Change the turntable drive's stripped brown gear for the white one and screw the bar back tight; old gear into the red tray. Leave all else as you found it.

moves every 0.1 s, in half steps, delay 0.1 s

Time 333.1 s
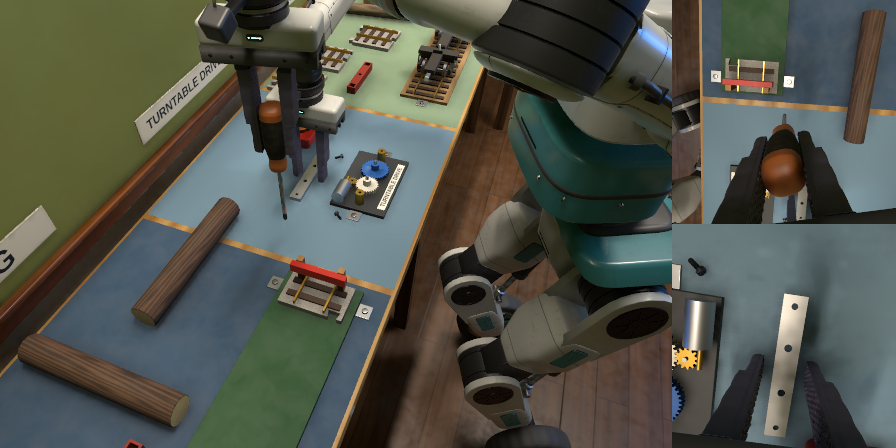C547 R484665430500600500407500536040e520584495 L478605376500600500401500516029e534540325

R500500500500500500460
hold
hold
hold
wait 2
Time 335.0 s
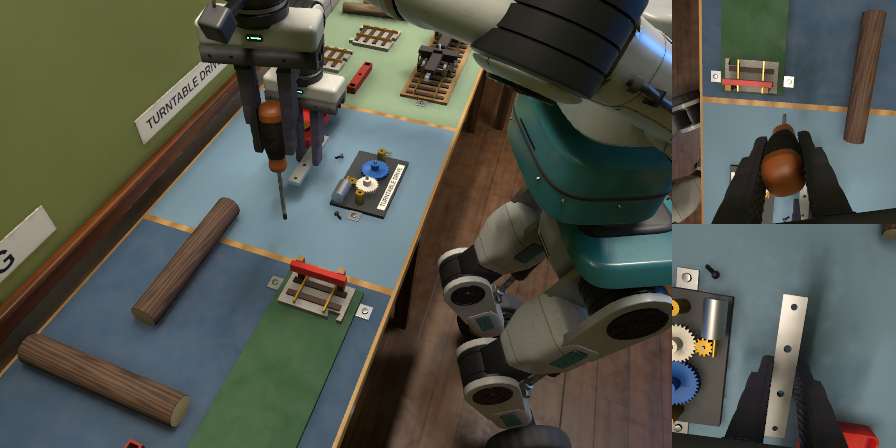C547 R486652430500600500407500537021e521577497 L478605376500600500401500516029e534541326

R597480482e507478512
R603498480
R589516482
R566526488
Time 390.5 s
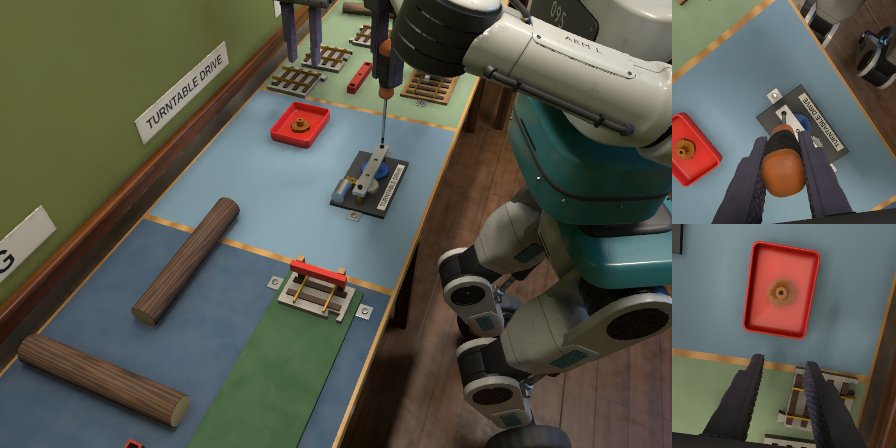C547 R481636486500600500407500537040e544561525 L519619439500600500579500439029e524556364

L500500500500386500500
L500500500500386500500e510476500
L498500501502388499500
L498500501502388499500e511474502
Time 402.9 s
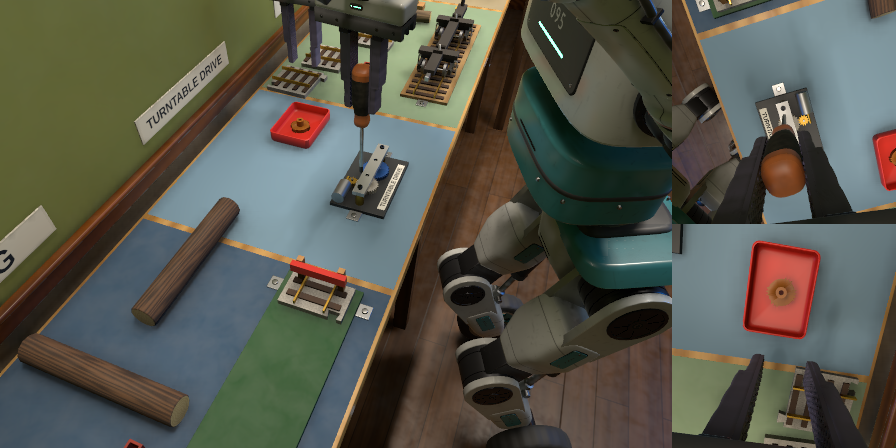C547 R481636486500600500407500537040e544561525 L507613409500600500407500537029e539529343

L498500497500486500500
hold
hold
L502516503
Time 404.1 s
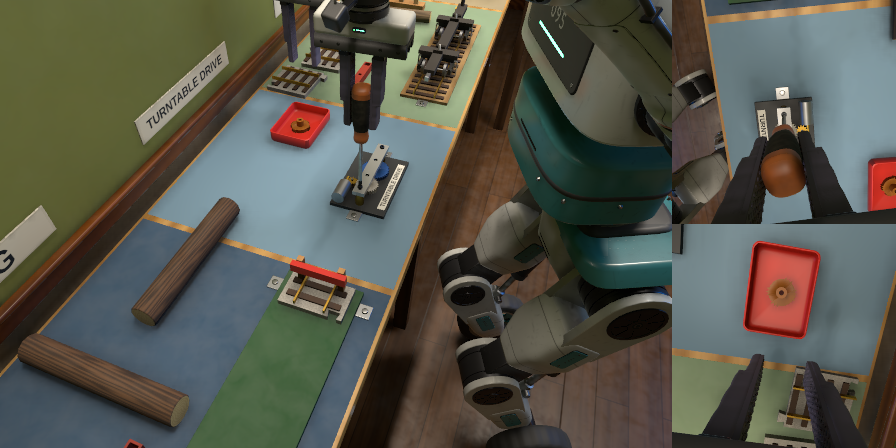C547 R481636486500600500407500537040e544561525 L507620409500600500412500548029e535533342

L498510501500616500500e475536484
L498510501500618500500e476538485
L497510500499618498500e479536486
L499510498500618500500e480534487
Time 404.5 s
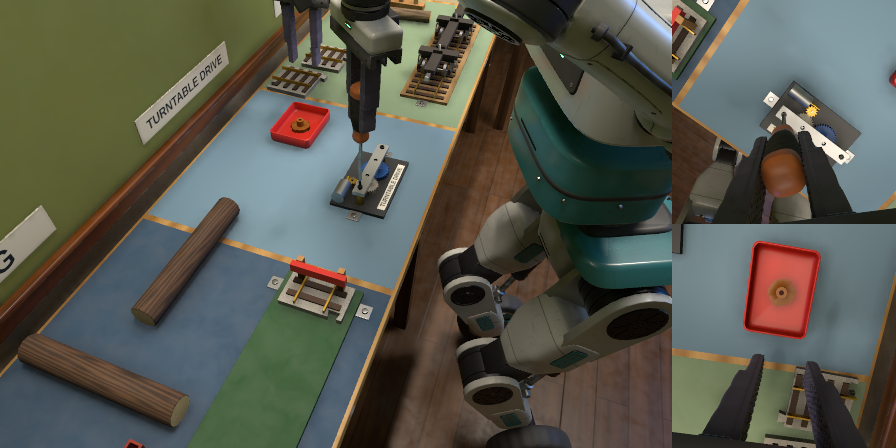C547 R481636486500600500407500537040e544561525 L507620410499600500481500598029e531540340

L499510498500618500500e482534489
L500510500500618500500e482534493
L498510501500616500500e485532494
L500510500500616500500e485532494
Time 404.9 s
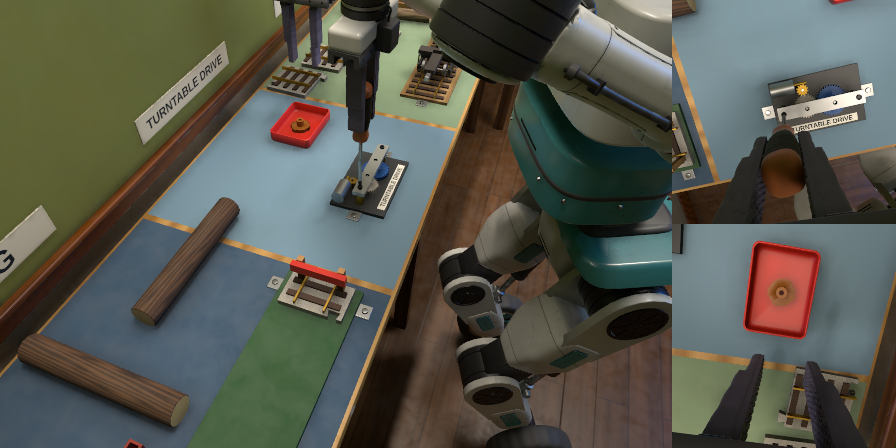C547 R481636486500600500407500537040e544561525 L507620410500600500563500578029e527546338

L500510500500618500500e487530492
L499510498500618500500e488528494
L499510498500616500500e488530497
L499510498500616500500e489528496
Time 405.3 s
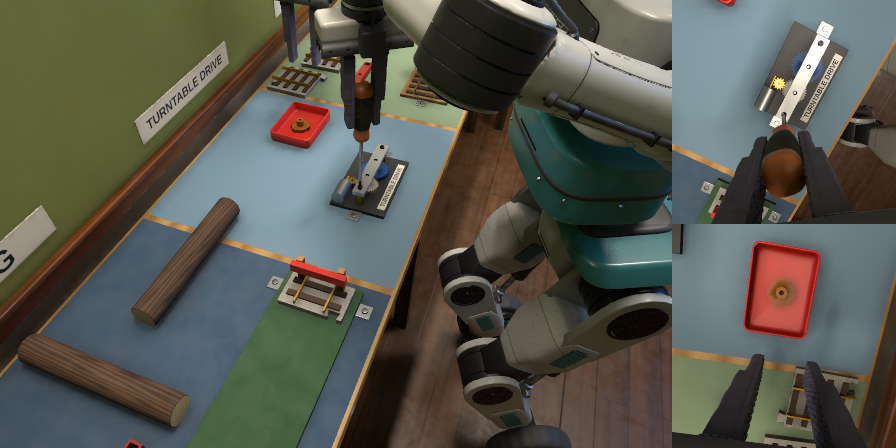C547 R481636486500600500407500537040e544561525 L507620410500600500600500501029e525552337

L500510500500618500500e490526497
L500510500500618500500e490528497
L500510500500618500500e492526496
L499510498500618500500e493522498
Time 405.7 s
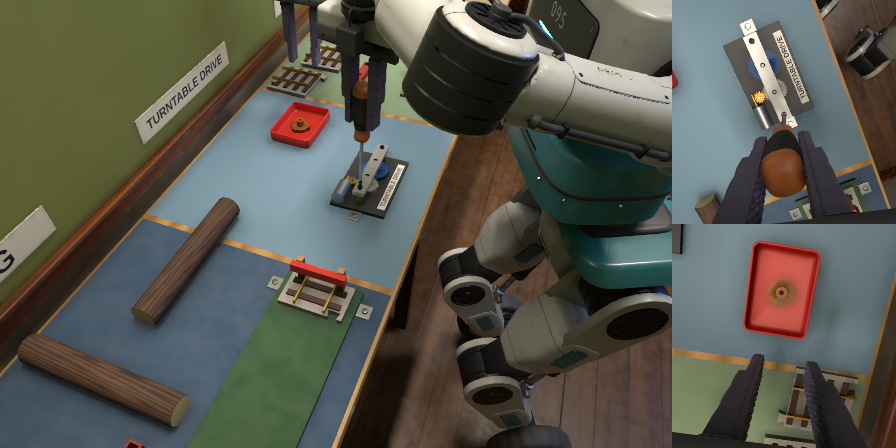C547 R481636486500600500407500537040e544561525 L507620410500600500565500424029e523557337

L499510498500618500500e494524495
L499510498500616500500e494526495
L499510498500608500500e493526498
L499510498500570500500e496516495
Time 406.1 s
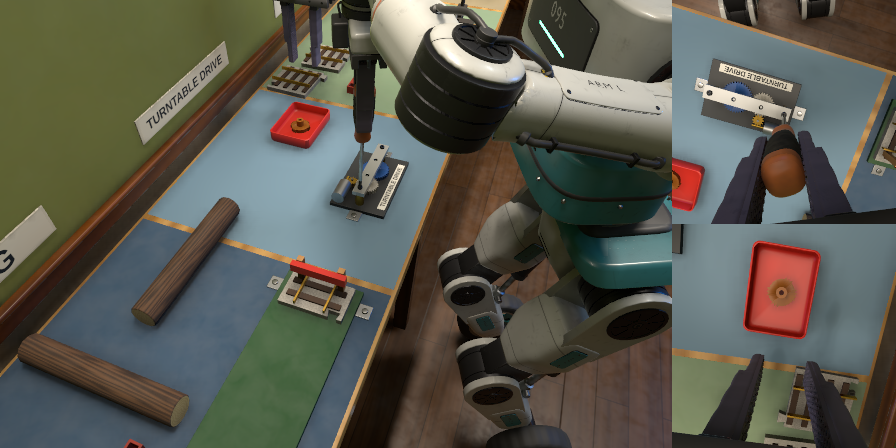C547 R481636486500600500407500537040e544561525 L507620410500600500485500401029e522561337

hold
hold
hold
L500498500500498500500
L500486500500488500500
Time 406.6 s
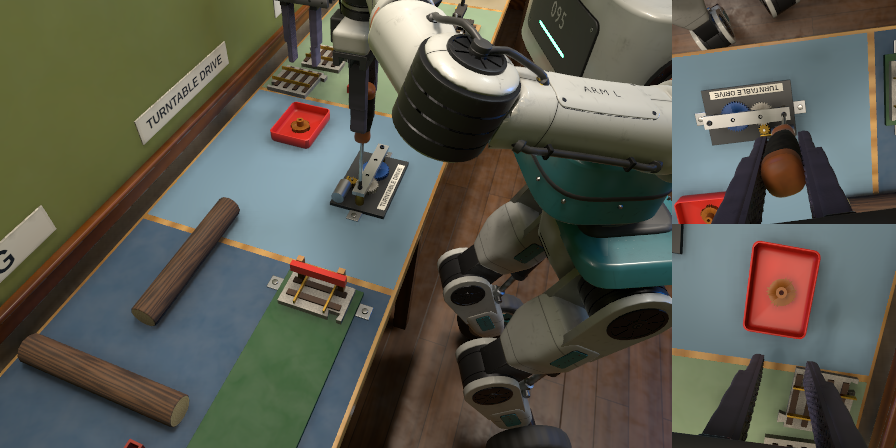C547 R481636486500600500407500537040e544561525 L507620409500600500465500406029e522561337

L500486500500452500500
L500492500500414500500e506480498
L500498500500394500500e507478500
L500500503500390500500
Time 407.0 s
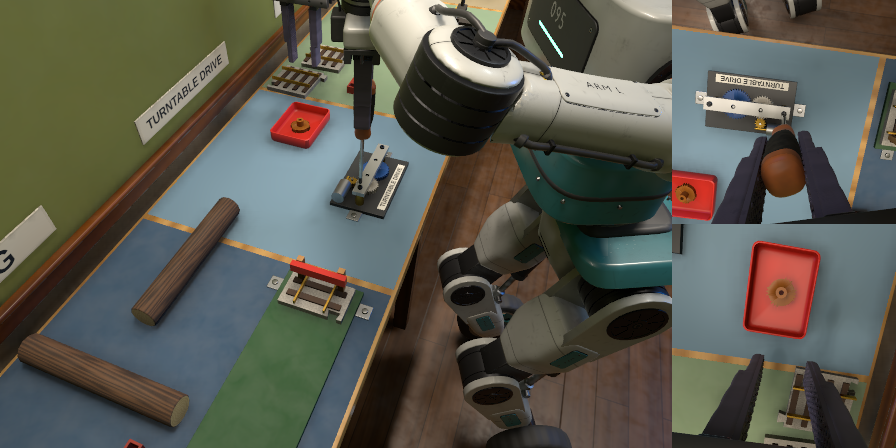C547 R481636486500600500407500537040e544561525 L507618409500600500510500400029e523558336

L498500501500388500500e506482501
L498500501500386500500
L500500500500386500500e508476501
L501500502500388500500
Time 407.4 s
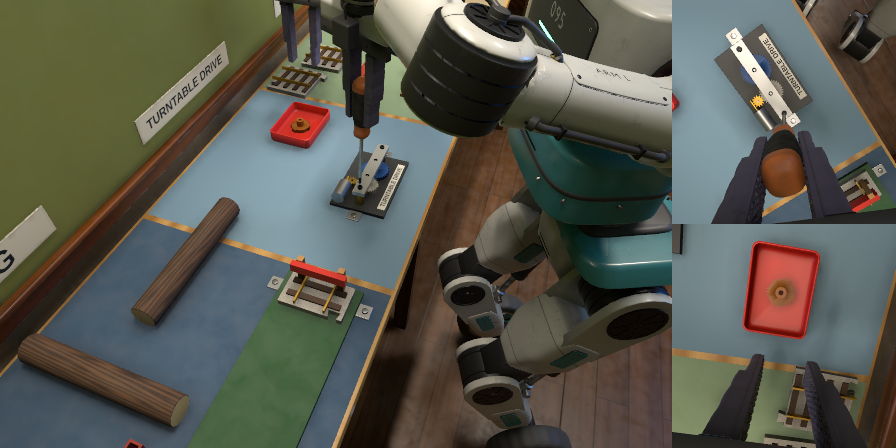C547 R481636486500600500407500537040e544561525 L507618410500600500581500442029e524553337

L500500500500388500500e511474502
L498500501500388500500
L497500500500386500500
L499500498500386500500e512474503
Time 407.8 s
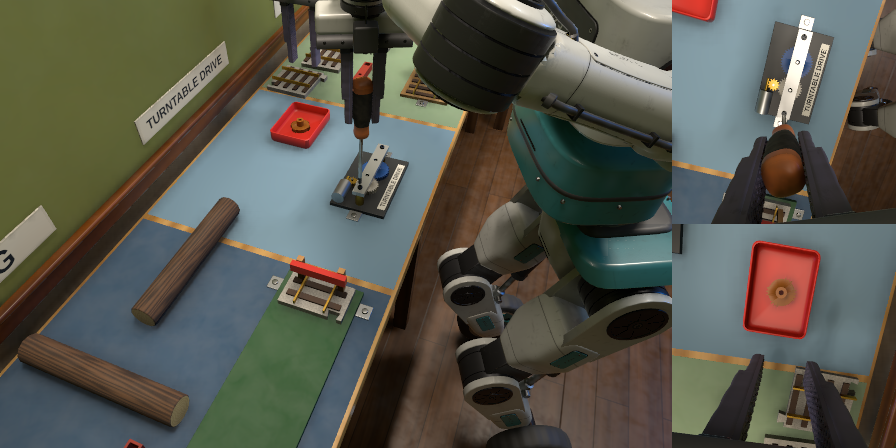C547 R481636486500600500407500537040e544561525 L507619410500600500597500523029e526549338

L499500498500388500500
L500498500500388500500e514470505
L500500500500386500500
L500500500500386500500e516470508
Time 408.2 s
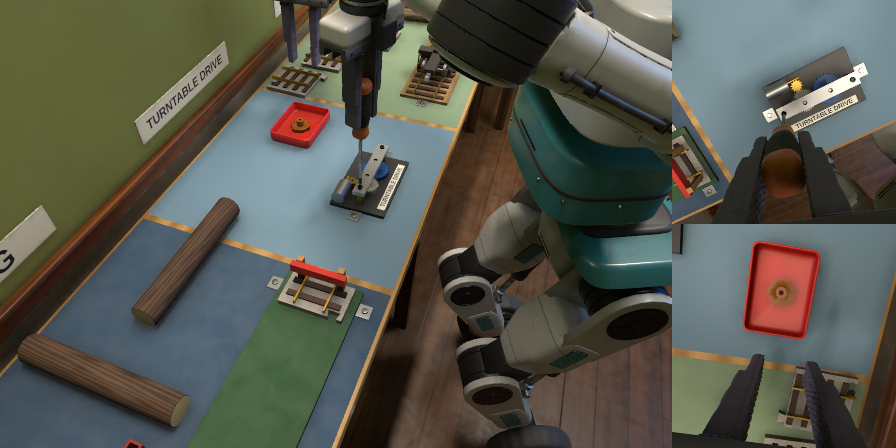C547 R481636486500600500407500537040e544561525 L507618410500600500547500588029e529542339

L500500497500388500500
L499500498501388502500e519470508
L500500500501386502500
L502500499500386500500e522468516
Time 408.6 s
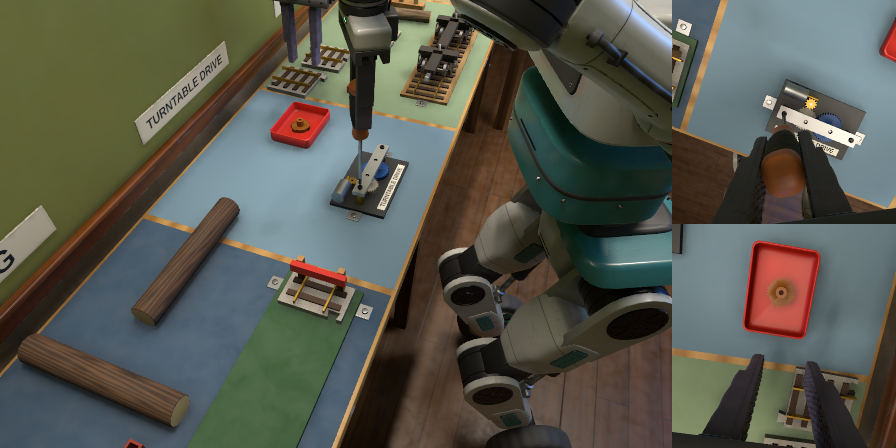C547 R481636486500600500407500537040e544561525 L507619409500600500464500593029e533536341

L502500499502388499500
L500500500500396500500e522470516
L500510500500434500500
L500518500500484500500
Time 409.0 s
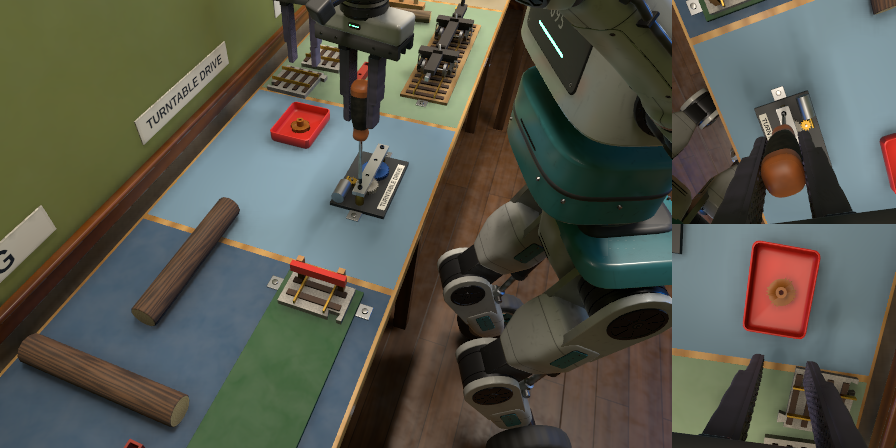C547 R481636486500600500407500537040e544561525 L507619409500600500408500540029e537530344

L500514500500544500500
L500510500500590500500e481528485
L497510500500612500500e477534483
L497510500500616500500e477536483
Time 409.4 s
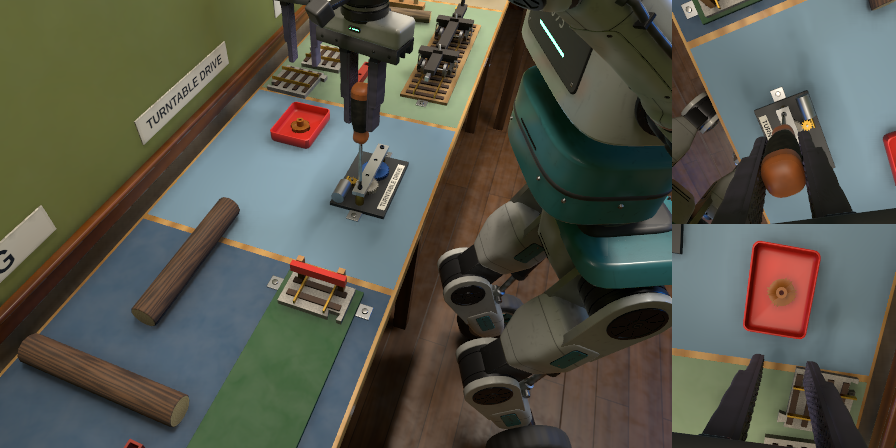C547 R481636486500600500407500537040e544561525 L507620409500600500431500573029e534535342

L497510500500616500500e478536484
L498510501500616500500e479536486
L498510501500616500500e480534487
L500510500500616500500e482534489
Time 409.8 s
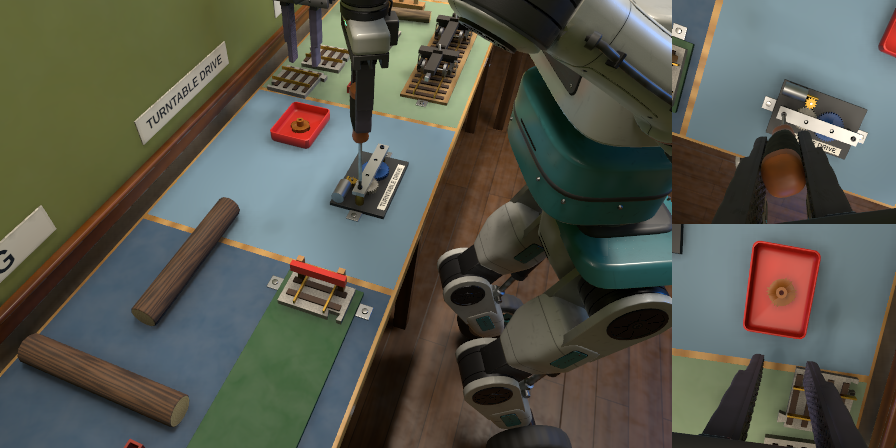C547 R481636486500600500407500537040e544561525 L507620410500600500510500600029e530541339

L500510500500616500500e482534489
L500510500500616500500e484532489
L500510500500616500500e487530492
L500508500500616500500e487530492
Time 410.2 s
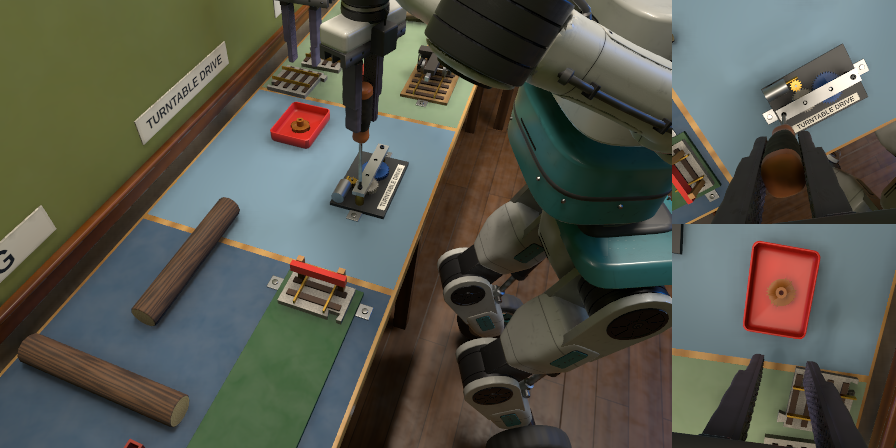C547 R481636486500600500407500537040e544561525 L507621410500600500582501558029e527547338

L500508500500616500500e487530492
L499508498500614500500e488528494
L499508498502614499500e490528493
L499508498500616500500e491528494
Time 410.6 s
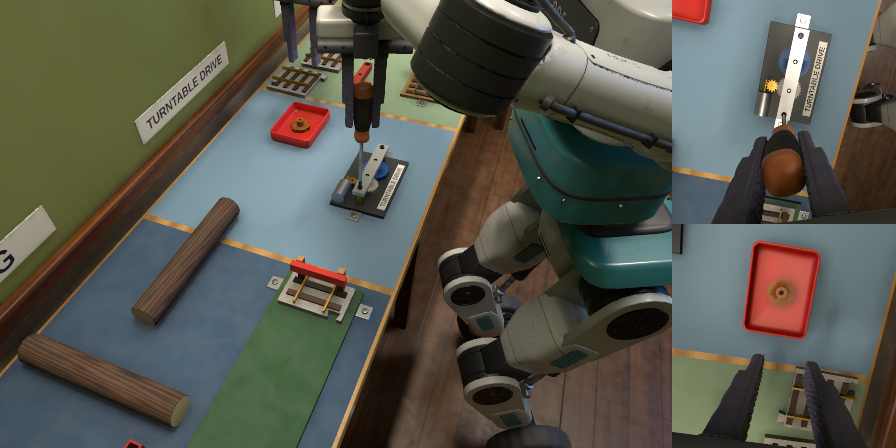C547 R481636486500600500407500537040e544561525 L507621410500600500597500476029e525553337

L500508500500616500500e492526496
L500508500500616500500e492526496
L499508498500616500500e492526496
L499508498500616500500e494522495
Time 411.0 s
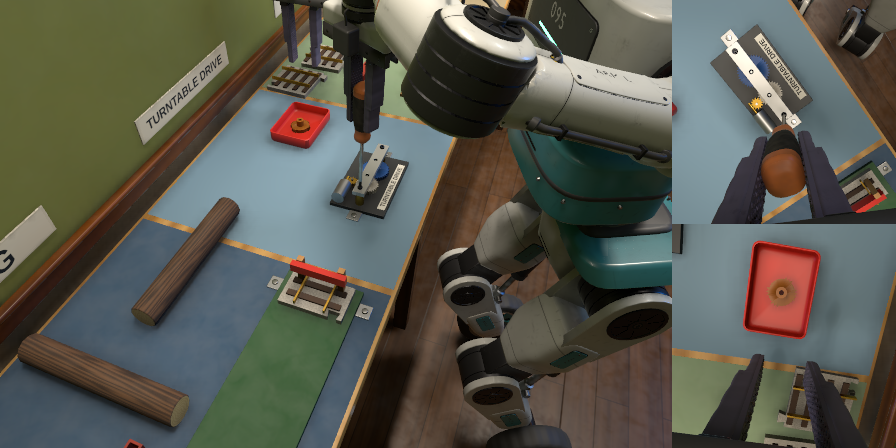C547 R481636486500600500407500537040e544561525 L507621410500600499545500411029e523557337

L499508498500616500500e494524495
L499508498500608500500e494524495
L499508498502568499500e496516495
hold
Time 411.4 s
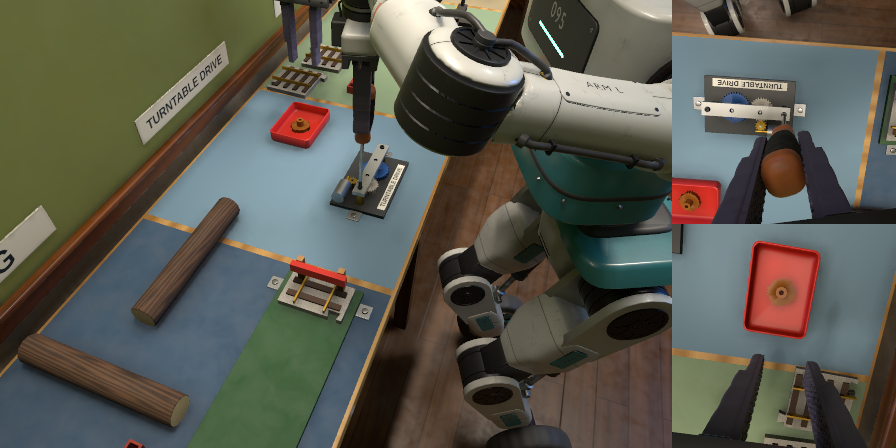C547 R481636486500600500407500537040e544561525 L507621410500600500469499405029e522561336

hold
L500508500500502500500
L500506500
L500496500500498500500
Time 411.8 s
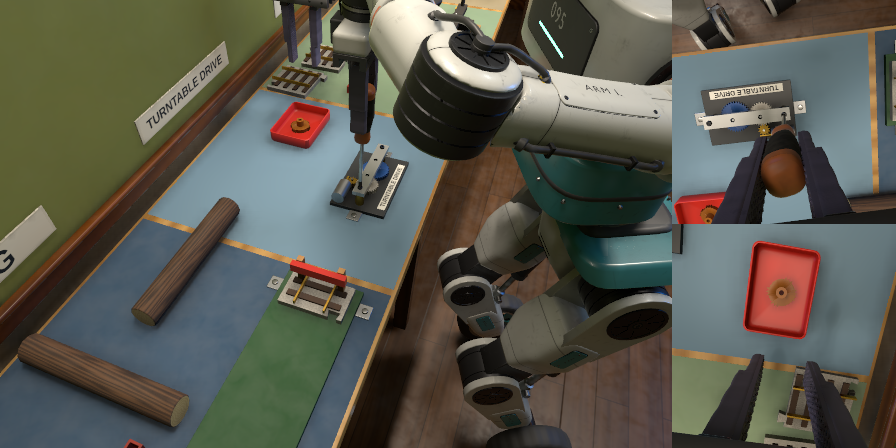C547 R481636486500600500407500537040e544561525 L507621409500600500465500407029e522561336

L500486500500488500500
L500484500500452500500
L500492500500414500500
L498500501500396500500e506480501
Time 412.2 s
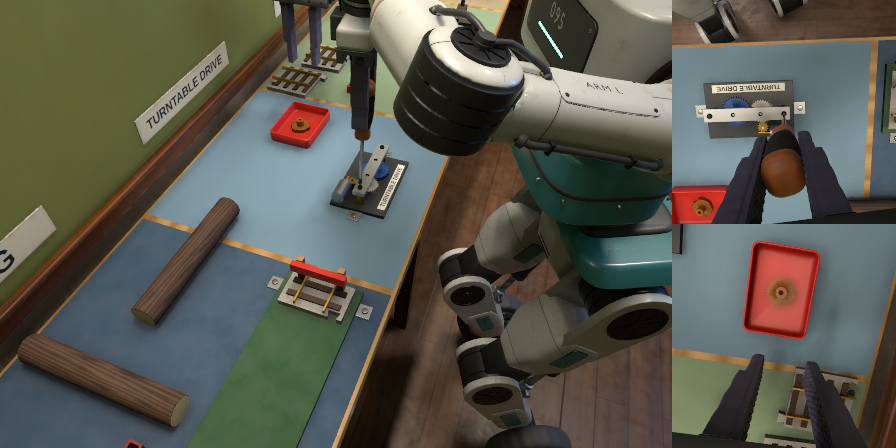C547 R481636486500600500407500537040e544561525 L507618409500600500489500401029e523559337

L498500501500390500500
L500498500500386500500e509476498
L500500500500386500500
L498500501500388500500
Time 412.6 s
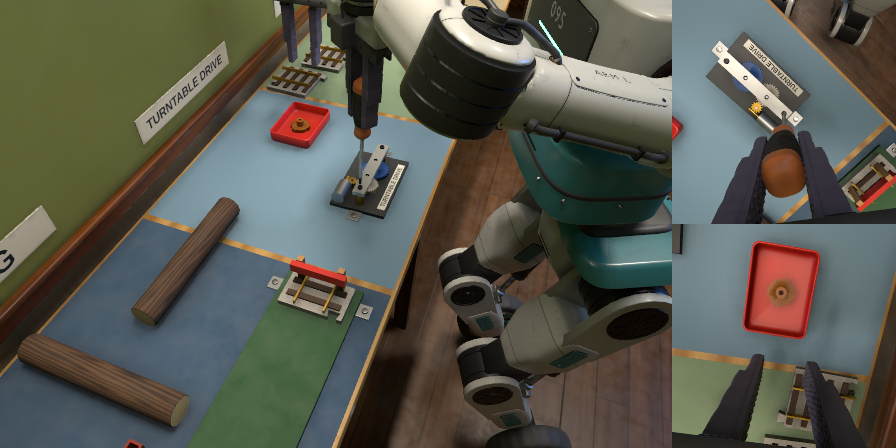C547 R481636486500600500407500537040e544561525 L507619410500600500567500426029e524554337

L498500501500388500500e510476503
L498500501500386500500
L500500500500386500500e511474504
L500500500500388500500
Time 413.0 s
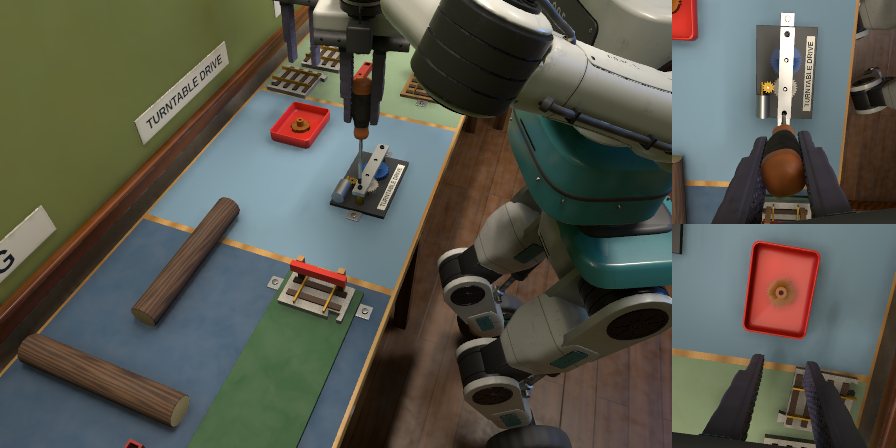C547 R481636486500600500407500537040e544561525 L507619410500600500600500502029e526549337

L500500500500388500500e512472503
L500500500500386500500
L499500498500386500500
L499500498500386500500e516472505
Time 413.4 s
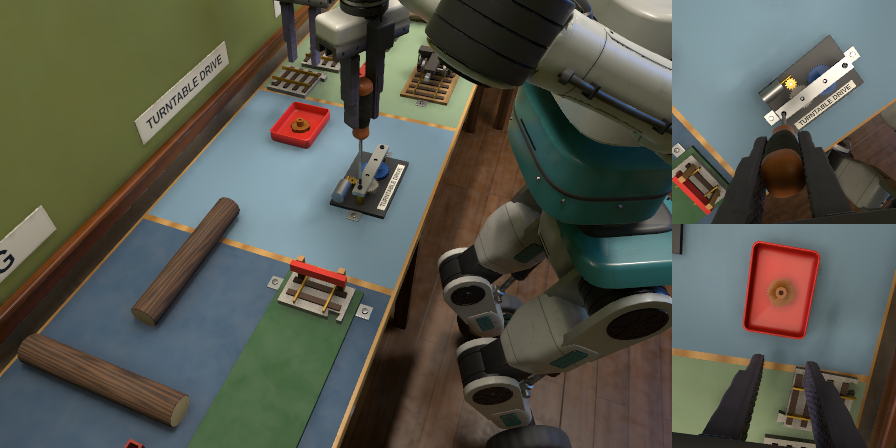C547 R481636486500600500407500537040e544561525 L507619410500600500564500577029e529544338

L499500498500388500500
L500498500500388500500e520468510
L500500500500386500500
L502500499501386502500e521468511
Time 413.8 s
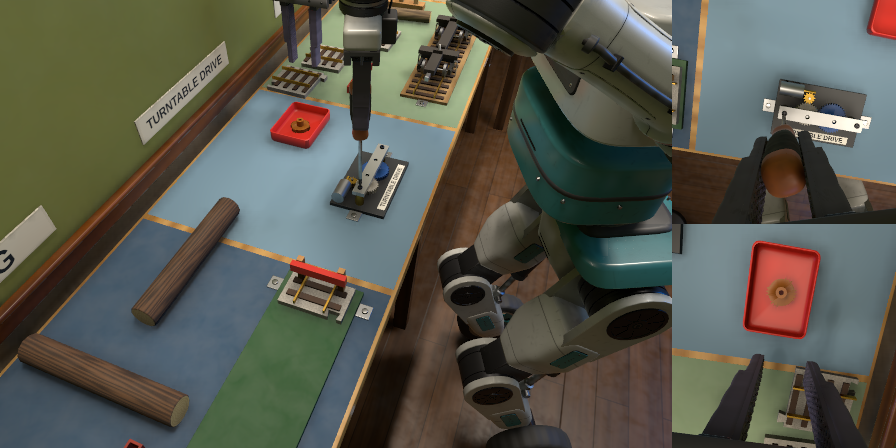C547 R481636486500600500407500537040e544561525 L507619410500600500484500599029e533537341

L502500499501388502500
L502500499500388500500e523468517
L500502500500394500500
L500510500500434500500
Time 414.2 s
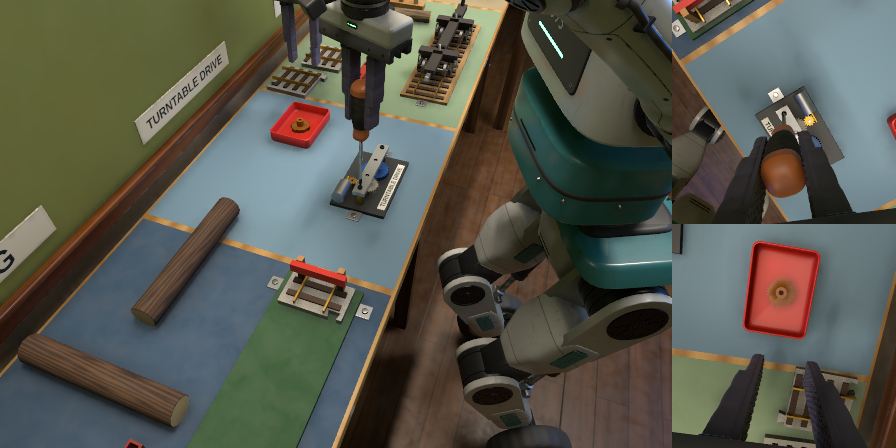C547 R481636486500600500407500537040e544561525 L507619409500600500415500553029e538530344

L500518500500486500500
L499514498500544500500e490514493
L499508498500590500500e481524485
L497508500500610500500e474534479
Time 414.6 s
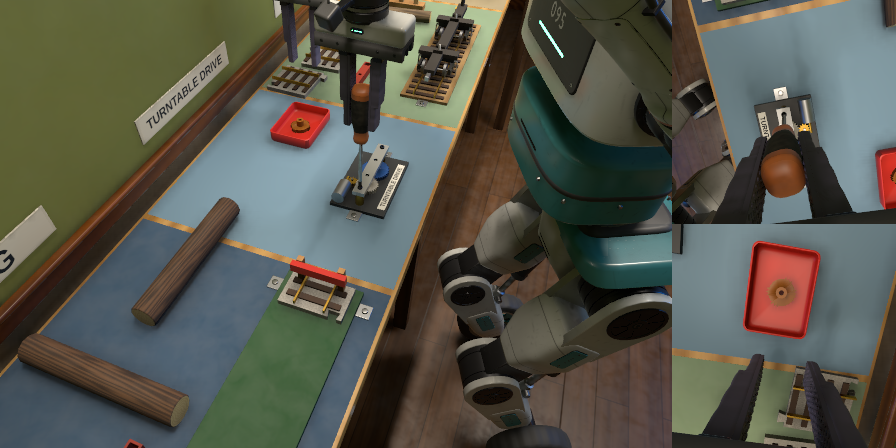C547 R481636486500600500407500537040e544561525 L507621409500600500418500557029e536532343

L497508500500616500500e474536482
L498508501500616500500e478536484
L498508501500616500500e479534486
L500508500500616500500e480534487
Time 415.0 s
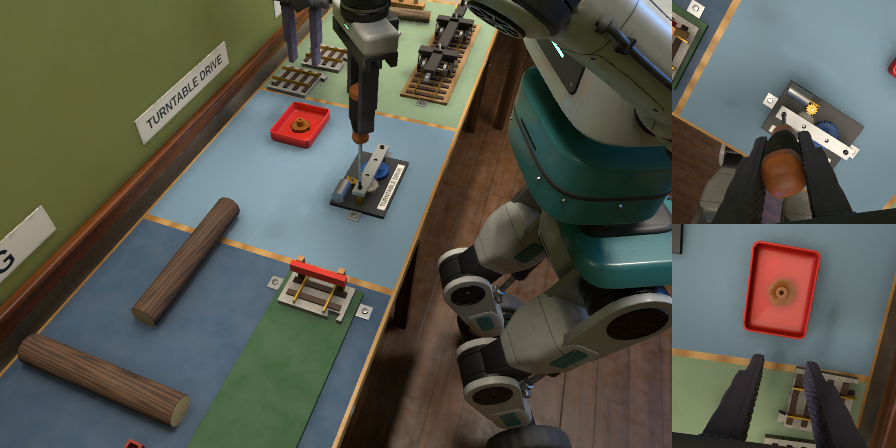C547 R481636486500600500407500537040e544561525 L507621410500600500489500599029e531539340

L500508500500616500500e482534486
L500508500500616500500e482534489
L500508500500616500500e483532491
L500508500500616500500e486530491
